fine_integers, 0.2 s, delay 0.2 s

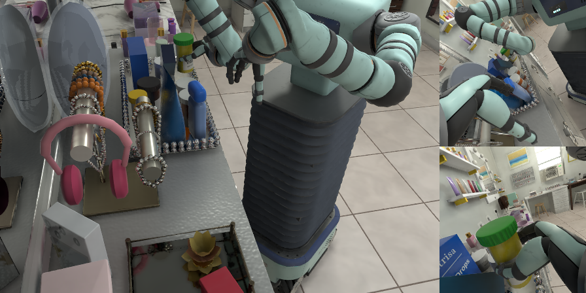R 312 -292 112, 48 -77 -41, -83 -55 5, 42, tips 14 11 104, 18 64 105, 3 66 105. L 523 90 240, -2 1 -100, 36 93 0, 79, tips 12 7 104, 17 -85 106, 4 -85 105. Camera 1097 476 648, -61 -48 -63, -64 77 3
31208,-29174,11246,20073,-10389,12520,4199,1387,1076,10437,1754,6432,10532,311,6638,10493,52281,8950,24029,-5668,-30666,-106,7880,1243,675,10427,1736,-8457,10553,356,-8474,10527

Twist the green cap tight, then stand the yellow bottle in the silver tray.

31412,-29195,10971,20020,-10396,12618,2682,1635,4871,9237,1681,4192,9922,406,5208,10077,52290,8910,24030,-5667,-30668,-97,7904,1245,696,10487,1729,-8451,10555,303,-8526,10523
